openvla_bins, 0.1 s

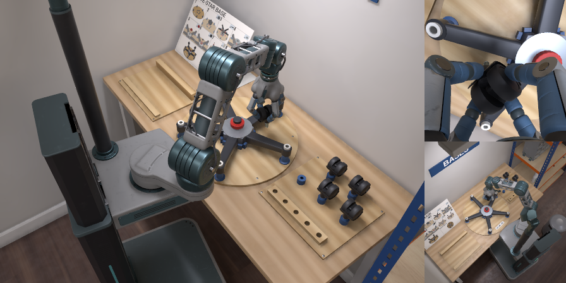R 190 -105 1426, 1 68 73, -44 -65 62, 42, tips 0 -33 157, 30 0 157, 0 28 156, -31 0 158. Base. Camera 1130, -1 -68 -73

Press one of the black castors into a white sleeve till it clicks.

115 115 140 127 109 108 43 128 128 128 128 128 128 128 128 128 128 128 128 128 128 128
